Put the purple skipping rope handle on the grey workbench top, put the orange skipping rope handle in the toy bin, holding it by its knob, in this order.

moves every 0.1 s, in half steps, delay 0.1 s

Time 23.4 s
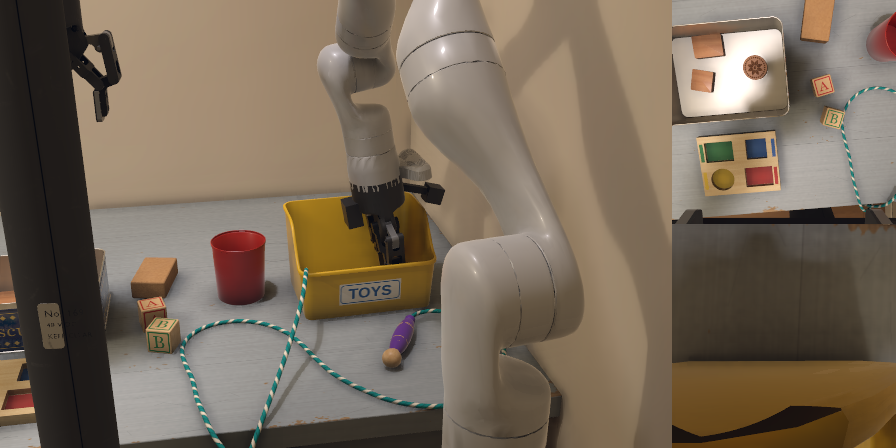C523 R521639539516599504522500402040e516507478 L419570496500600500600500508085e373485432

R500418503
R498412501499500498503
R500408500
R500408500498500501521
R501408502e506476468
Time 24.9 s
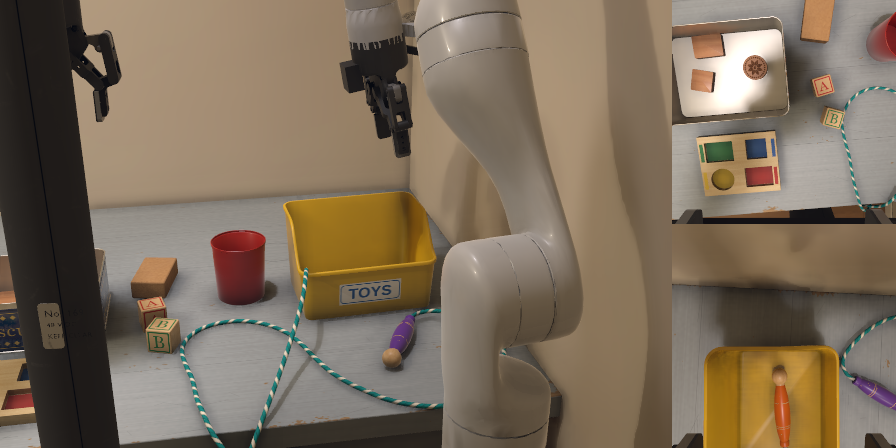C523 R521592539517599504522500402085e521493461 L419570496500600500600500508085e373485432

hold
hold
hold
hold
hold
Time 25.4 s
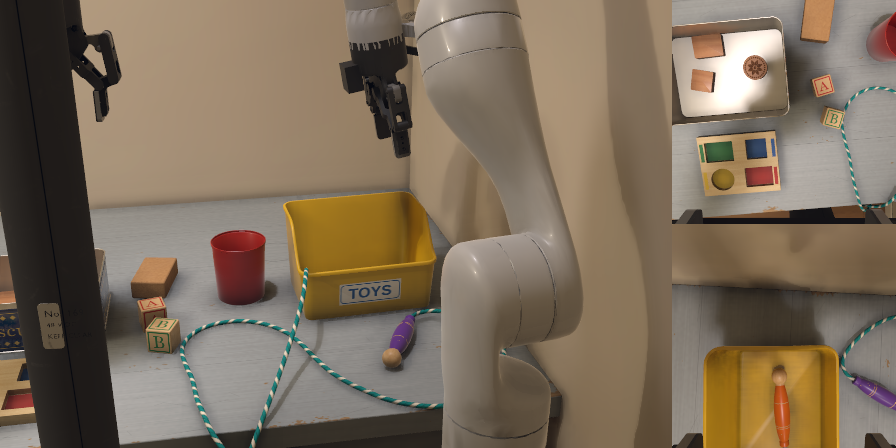C523 R521592539517599504522500403085e521493461 L419570496500600500600500508085e373485432

hold
hold
hold
hold
hold
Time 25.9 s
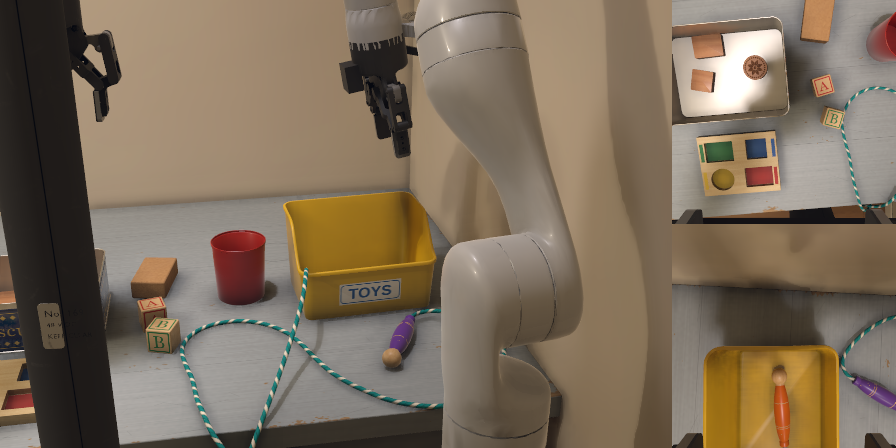C523 R521592539517599504522500403085e521493461 L419570496500600500600500508085e373485432

done
